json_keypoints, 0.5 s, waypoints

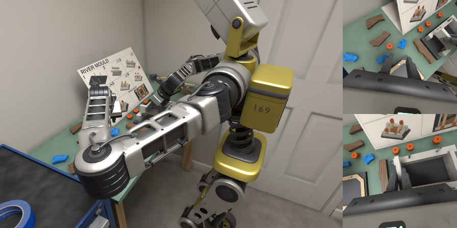R 408 -14 95, 61 5 -79, 8 -100 0, 11. L 448 213 147, 41 -42 -81, -71 -70 0, 35. Base. Camera -71 671 614, 39 -74 -55, -88 -48 2
{"right": {"points": [335.3, -19.1, 189.8, 407.2, 1.9, 94.7, 409.5, -29.0, 94.7]}, "left": {"points": [398.4, 262.8, 244.3, 428.5, 193.4, 147.2, 467.2, 231.8, 147.1]}, "base": [0.0, 0.0, 0.000]}

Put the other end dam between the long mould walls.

{"right": {"points": [334.8, -20.4, 181.7, 407.2, -4.4, 86.8, 408.8, -24.4, 86.8]}, "left": {"points": [398.2, 262.8, 243.8, 428.2, 193.4, 146.7, 467.0, 231.9, 146.6]}}
